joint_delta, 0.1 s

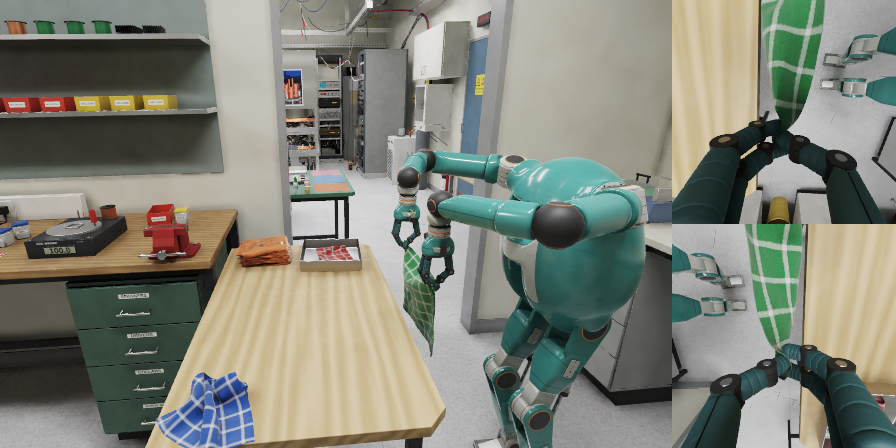R joints 91 57 -73 104 94 -88 66, 449 -147 172, 0 1 -100, 100 1 0, 0, tips 0 -2 141, 12 6 145, -12 6 144. L joints 92 54 -76 104 -86 85 -110, 444 127 158, 0 0 -100, -100 -1 0, 0, tips 0 0 140, 12 -8 145, -12 1 142. Torso joints 480. Base. Camera 831 1055 668, -11 -94 -32, -99 12 -2

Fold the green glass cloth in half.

R471491485503467527505500t500520487i500480489m500481490 L473490484500469474504500t500483488i500522488m500512493
